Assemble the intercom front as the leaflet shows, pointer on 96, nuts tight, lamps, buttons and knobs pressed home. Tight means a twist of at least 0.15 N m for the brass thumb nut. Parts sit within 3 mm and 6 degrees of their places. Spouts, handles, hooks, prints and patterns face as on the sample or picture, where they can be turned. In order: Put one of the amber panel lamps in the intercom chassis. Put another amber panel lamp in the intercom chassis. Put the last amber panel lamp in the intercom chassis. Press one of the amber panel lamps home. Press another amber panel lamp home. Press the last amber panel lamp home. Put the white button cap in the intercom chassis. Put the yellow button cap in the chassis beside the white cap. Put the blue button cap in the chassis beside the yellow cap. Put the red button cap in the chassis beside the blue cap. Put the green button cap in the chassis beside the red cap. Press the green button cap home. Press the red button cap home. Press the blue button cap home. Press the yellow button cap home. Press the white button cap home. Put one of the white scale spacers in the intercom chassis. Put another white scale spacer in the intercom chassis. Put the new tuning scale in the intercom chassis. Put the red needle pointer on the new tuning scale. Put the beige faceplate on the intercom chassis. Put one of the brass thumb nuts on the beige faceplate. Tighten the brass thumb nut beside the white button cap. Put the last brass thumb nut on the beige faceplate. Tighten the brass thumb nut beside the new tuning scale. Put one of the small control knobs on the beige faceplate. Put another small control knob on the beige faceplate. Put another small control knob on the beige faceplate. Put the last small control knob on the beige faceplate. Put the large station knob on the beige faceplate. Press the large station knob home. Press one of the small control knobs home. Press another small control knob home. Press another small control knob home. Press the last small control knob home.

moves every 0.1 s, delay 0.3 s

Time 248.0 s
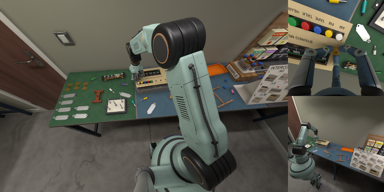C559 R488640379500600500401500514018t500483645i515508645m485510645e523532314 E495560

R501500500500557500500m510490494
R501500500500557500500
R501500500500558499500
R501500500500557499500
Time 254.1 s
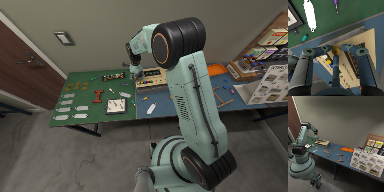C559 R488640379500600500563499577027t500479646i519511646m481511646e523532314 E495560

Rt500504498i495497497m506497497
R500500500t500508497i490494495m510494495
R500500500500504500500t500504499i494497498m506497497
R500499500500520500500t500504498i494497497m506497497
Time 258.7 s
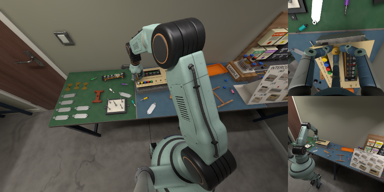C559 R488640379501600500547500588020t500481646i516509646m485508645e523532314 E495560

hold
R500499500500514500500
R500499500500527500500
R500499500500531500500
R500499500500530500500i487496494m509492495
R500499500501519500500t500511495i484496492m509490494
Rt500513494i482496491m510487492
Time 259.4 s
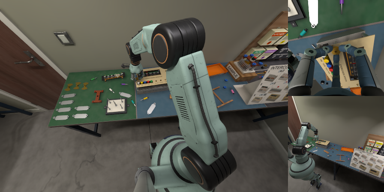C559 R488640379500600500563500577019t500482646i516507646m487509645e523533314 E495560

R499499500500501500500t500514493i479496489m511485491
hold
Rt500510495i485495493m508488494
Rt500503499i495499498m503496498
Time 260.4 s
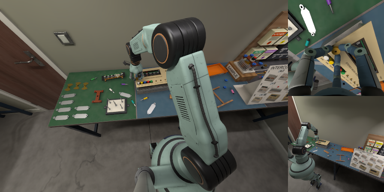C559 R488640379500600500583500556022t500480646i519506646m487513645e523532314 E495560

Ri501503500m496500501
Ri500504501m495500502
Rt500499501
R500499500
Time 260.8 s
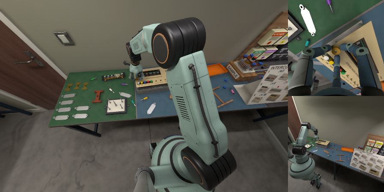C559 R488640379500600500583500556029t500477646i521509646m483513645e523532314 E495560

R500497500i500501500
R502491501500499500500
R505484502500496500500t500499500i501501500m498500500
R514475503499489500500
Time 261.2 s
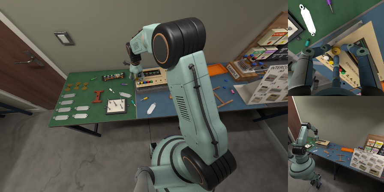C559 R488640379500600500583500556033t500475647i521512647m480513647e523532314 E495560

R526467505499482500500
R540463507499473500500
R548463509498466499500
R548465510498465499500
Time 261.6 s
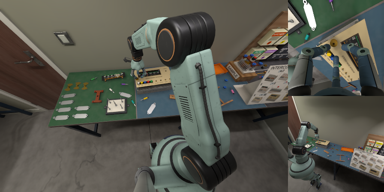C559 R493631380500600499575500566035t500475647i522513647m478513647e525529312 E495560

R542471509499469499500
R531479506499478499500
R519487503499486499500
R508494502500493500500
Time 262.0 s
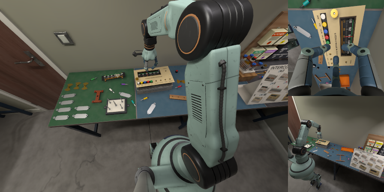C559 R513615384501600498536501593035t500474647i522513647m478513647e535522308 E495560

R502499501500498500500
hold
hold
hold
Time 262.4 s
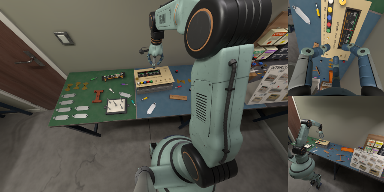C559 R520610385502600498519501598035t500474647i522513647m478513647e540520307 E495560

B500498500
B500495500
B500492500
B500489500
B500485500
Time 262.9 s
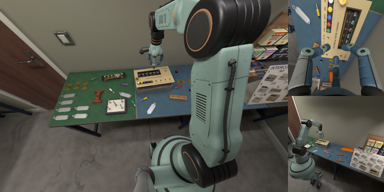C559 R520611385503600498519501598035t500474647i522513647m478513647e540520307 E495560

B500482500
B500479500
B500477499
B500474499
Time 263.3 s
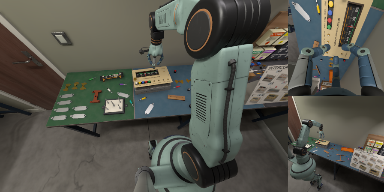C559 R520611385503600498519501598035t500474647i522513647m478513647e540520307 E495560

B501472500
B501470500
B500468500
B500466500
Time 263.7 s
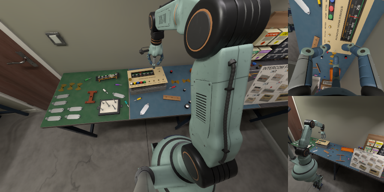C559 R520611385503600498519501598035t500474647i522513647m478513647e540520307 E495560

B500464500
B500463499
B500463499
B500462500
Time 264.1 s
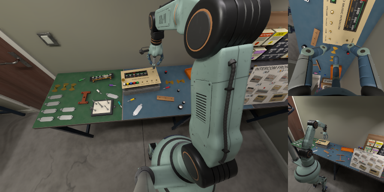C559 R520611385502600498519501598035t500474647i522513647m478513647e540520307 E495560

B500461500
B500461500
B500461499
B500462499
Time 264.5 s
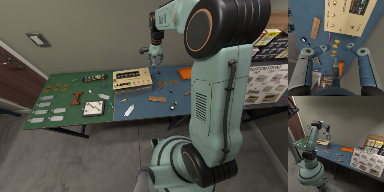C559 R520611385502600498519501598035t500474647i522513647m478513647e540520307 E495560

B500463500
B501464500
B501465500
R500500500 B500467500
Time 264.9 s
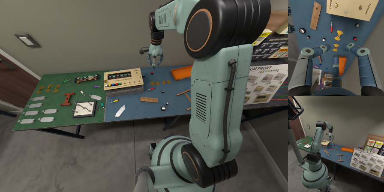C559 R520611385502600498519502598035t500474647i522513647m478513647e539520307 E495560

B500469500
B500471499
B500473499
B500475500
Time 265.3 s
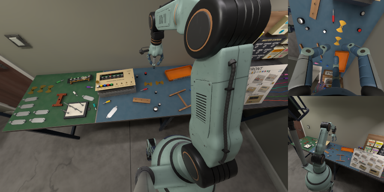C559 R520611385502600498519502598035t500474647i522513647m478513647e539520307 E495560

B500478500
B500481500
B500484500
B500487500
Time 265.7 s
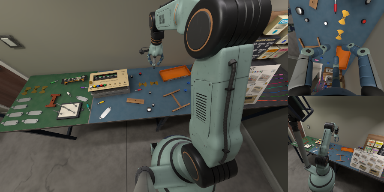C559 R520611385502600498519501598035t500474647i522513647m478513647e539520307 E495560

B500490500
B500493500
hold
B500499500
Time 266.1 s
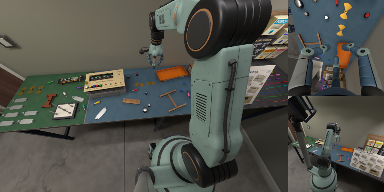C559 R520611385502600498519501598035t500474647i522513647m478513647e540520307 E495560

B501497500
B501494500
B502490500
B503487500
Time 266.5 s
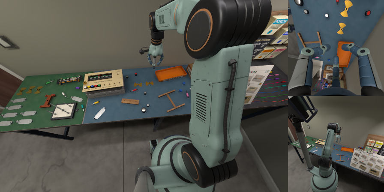C559 R520611385502600498519501598035t500474647i522513647m478513647e540520307 E495560

B503484500
B503481499
B504478499
B505476500
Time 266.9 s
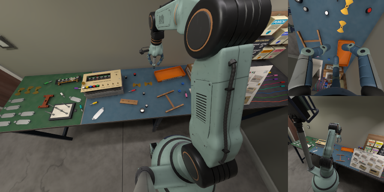C559 R520610385503600498519501598035t500474647i522513647m478513647e540520307 E495560

B506473500
B506471500
B506469500
B506468500
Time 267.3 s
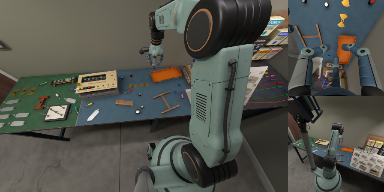C559 R520610385503600498519501598035t500474647i522513647m478513647e541520308 E495560

B507466500
B507464500
B507463499
B508462499
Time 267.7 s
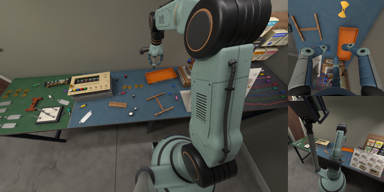C559 R520611385502600498519501598035t500474647i522513647m478513647e540520307 E495560

B508462500
B508461500
B508461500
B507461500
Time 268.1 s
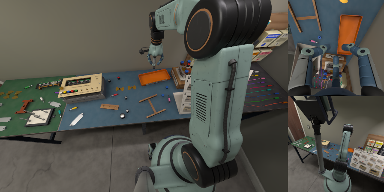C559 R520610385502600498519501598035t500474647i522513647m478513647e540520307 E495560

B507462499
B507463499
B508464500
B507464500
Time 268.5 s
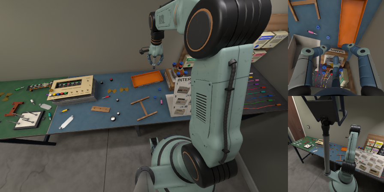C559 R520611385502600498519502598035t500474647i522513647m478513647e539520307 E495560

B507466500
B506468500
B506470500
B506472499
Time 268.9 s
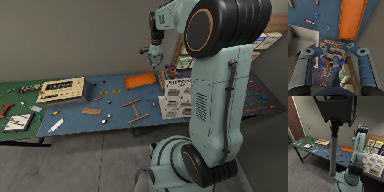C559 R520611385502600498519501598035t500474647i522513647m478513647e542520308 E495560

B505475499
B504477500
B504480500
B504483500
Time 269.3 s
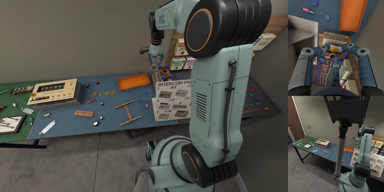C559 R520611385502600498519501598035t500474647i522513647m478513647e539520307 E495560

B503485500
B502488500
B502491500
B501495500
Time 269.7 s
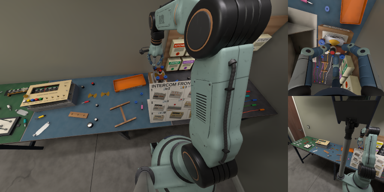C559 R520611385502600498519501598035t500474647i522513647m478513647e539520307 E495560

hold
hold
R505503498500496500500
R514506496500490500500
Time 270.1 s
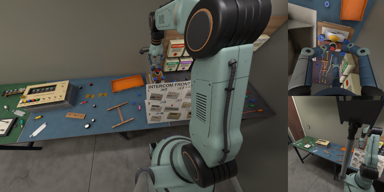C559 R520611385502600498519502598035t500474647i522513647m478513647e539520307 E495560

R526509494500482500500
R536513492499474499500
R546514491499466499500
R553513491500462499500
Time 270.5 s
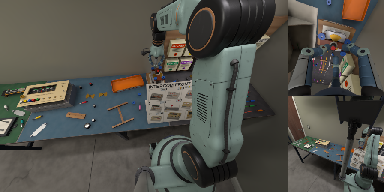C559 R523612384503600498512502599035t500474647i522513647m478513647e541519306 E495560

R556511493500460498500
R556509497500460498500
R555510503500460499500
R555513509500461499500
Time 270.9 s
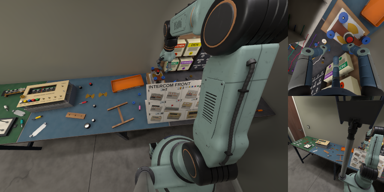C559 R543618381505600499464502593035t500474647i522513647m478513647e548516304 E495560

R555519516501462498500
R555525522501462498500
R554530525501463498500
R554533526502463499500
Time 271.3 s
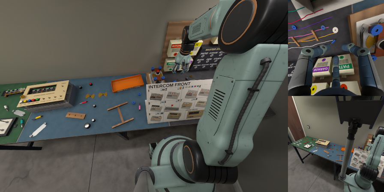C559 R567623382506600503418503557035t500474647i522513647m478513647e557517305 E495560

R554534527502463500500
R552533527502464499500
R550534525503466499500
R544533522502470500500
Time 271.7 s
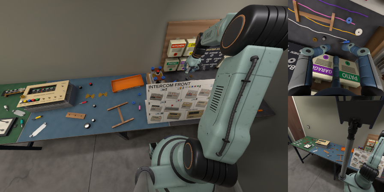C559 R592635392505600508400504503035t500474647i522513647m478513647e569528315 E495560

R533529518502478500500
R522524512502485500500
R511516507501492499500
R503510503501497499500
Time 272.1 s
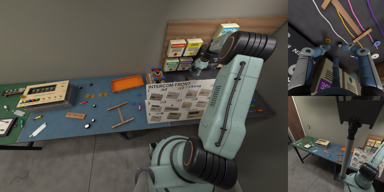C559 R613649403500599511411505455035t500474647i522513647m478513647e583547325 E495560

hold
R499501500
hold
hold
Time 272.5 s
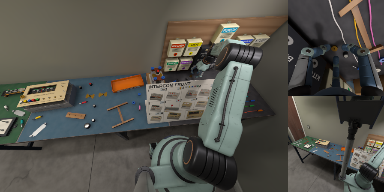C559 R619657406499599512419506442035t500474647i522513647m478513647e588556328 E495560

R500500500
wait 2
R497501502
R494503505
R492505507
R493505506
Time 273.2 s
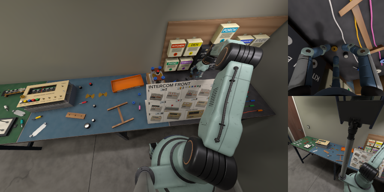C559 R619657406499599512418506442035t500474647i522513647m478513647e588556328 E495560

R495504505
R496503503
R498503502
R499501501
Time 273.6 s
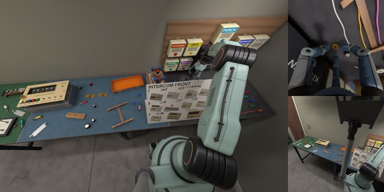C559 R616659409499599512418506442035t500474647i522513647m478513647e586558329 E495560

R500500500
hold
hold
hold
hold
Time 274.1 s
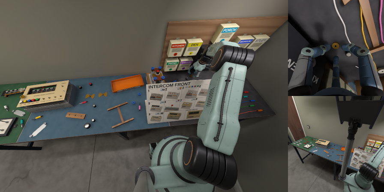C559 R615660410499599512418506442035t500474647i522513647m478513647e586559330 E495560

R500505500
R500510501
R500514502
R500516502
R500513501
R500509501
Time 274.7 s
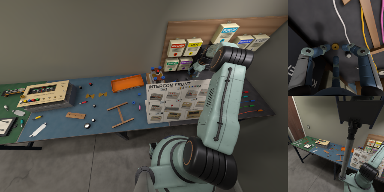C559 R615661410499599512418506442035t500474647i522513647m478513647e586561331 E495560

hold
hold
R500501500
hold
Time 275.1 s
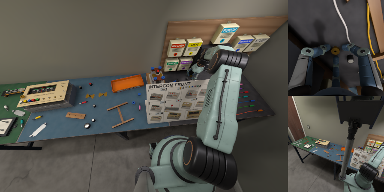C559 R615667410499599512418506442035t500474647i522513647m478513647e586565332 E495560

Rt500506500i495497501m506497500
Ri491495501m510494500
Rt500506500i494496500m505497500
Rt500506499i494496499m505497499
Rt500504498i496498498m505497497
Rt500508496i490494495m512492494
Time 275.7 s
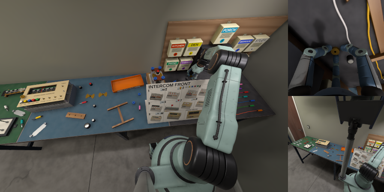C559 R615668410499599512418506442024t500479647i517510647m483510647e587565332 E495560

Rt500510495i488493493m514491492
Rm513491493
Rt500509496i489495494m512491493
hold
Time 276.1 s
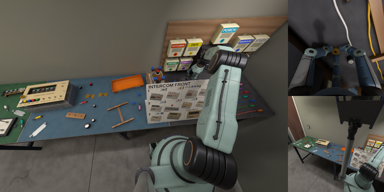C559 R615668410499599512418506442019t500482646i515508646m485509647e587565332 E495560

hold
hold
hold
R500497500
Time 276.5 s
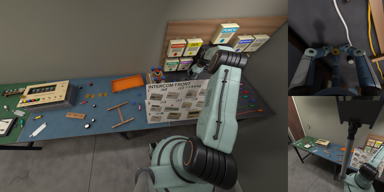C559 R615668410499599512418506442018t500482646i514508646m485509646e586565332 E495560

R499492500
R496485498500499501500
R491477496500498501500
R481468491499496500500i489496495m512490493
R471463486499493500500
R462458482499491500500t500510495m513490492
